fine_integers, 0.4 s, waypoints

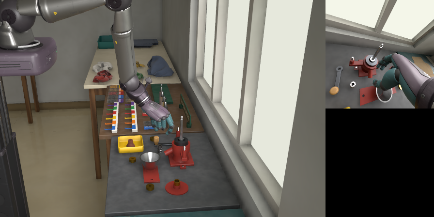R 551 25 145, 11 14 -98, 84 -54 2, 38, tips 15 20 125, 24 73 126, 6 74 125, -10 40 66, -22 39 59. Base. Camera 423 -1215 751, 10 92 -38, 99 -10 0
55067,2512,14463,-26825,-14764,-2497,3787,1503,2043,12473,2411,7291,12554,626,7369,12512,-995,4028,6620,-2160,3937,5925,0,0,0

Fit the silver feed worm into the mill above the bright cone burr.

53677,7984,9091,-24870,-18985,-400,3345,1502,2269,12459,2411,7100,12555,624,7076,12494,-995,3928,6609,-2130,3934,5857,-13,7,-2
